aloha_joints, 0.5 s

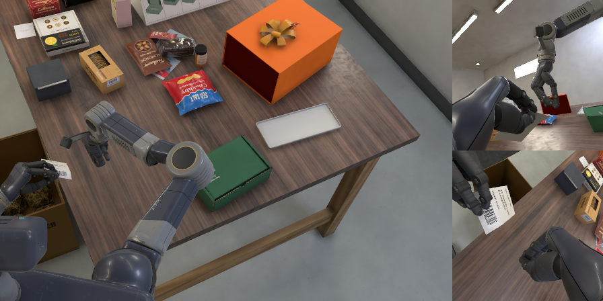R joints 26 104 -107 73 105 -63 12, 554 -109 182, -32 -20 -93, 78 49 -38, 0, tips 14 47 122, 21 51 126, 6 49 124, -12 51 122, -28 88 110. L joints 28 7 -30 92 101 -50 -68, 513 19 186, 37 -84 -40, -50 18 -85, 0, tips 15 -41 123, 24 -50 125, 6 -53 125, -10 -43 56, -22 -42 51. Torso joints 691. Base. Camera -306 -271 1496, 56 -13 -82, -9 -99 10
[0.490, 0.118, -0.520, 1.603, 1.764, -0.868, -1.195, 0.00, 0.015, -0.041, 0.123, 0.024, -0.050, 0.125, 0.006, -0.053, 0.125, -0.010, -0.043, 0.056, -0.022, -0.042, 0.051, 0.457, 1.810, -1.875, 1.280, 1.838, -1.098, 0.207, 0.00, 0.014, 0.047, 0.122, 0.021, 0.051, 0.126, 0.006, 0.049, 0.124, -0.012, 0.051, 0.122, -0.028, 0.088, 0.110, 0.691, 0.000, 0.000, 0.000]

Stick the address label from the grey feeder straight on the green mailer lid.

[0.488, 0.117, -0.522, 1.605, 1.762, -0.866, -1.194, 0.00, 0.016, -0.050, 0.120, 0.021, -0.044, 0.123, 0.006, -0.048, 0.122, -0.010, -0.042, 0.056, -0.021, -0.041, 0.052, 0.462, 1.810, -1.874, 1.283, 1.838, -1.096, 0.205, 0.00, 0.021, 0.080, 0.100, 0.019, 0.028, 0.113, 0.005, 0.040, 0.119, -0.013, 0.051, 0.122, -0.028, 0.088, 0.110, 0.691, -0.006, -0.067, 0.042]
